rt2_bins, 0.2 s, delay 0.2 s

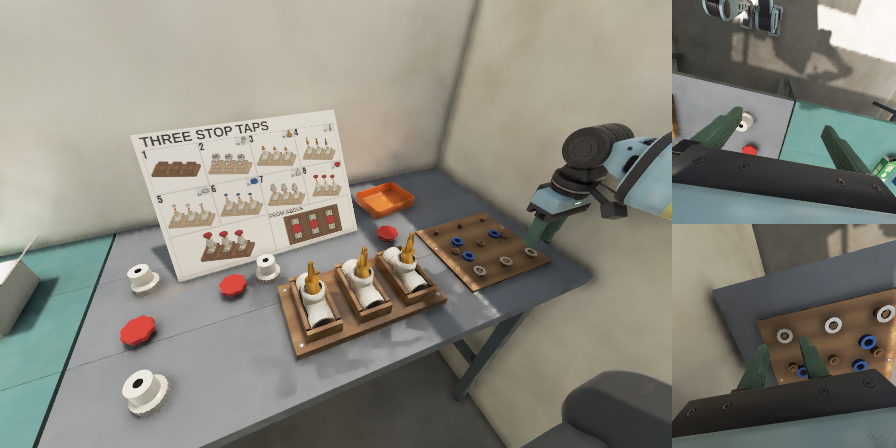R 459 -608 861, 0 0 -100, 1 100 0, 42. L 349 260 996, 0 0 -100, 0 100 0, 110. Base. Camera 217 -32 1249, 73 -29 -62, -37 -93 0

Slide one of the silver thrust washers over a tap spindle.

0 128 129 123 128 128 128 158 128 128 128 128 128 128 0 128 128 128
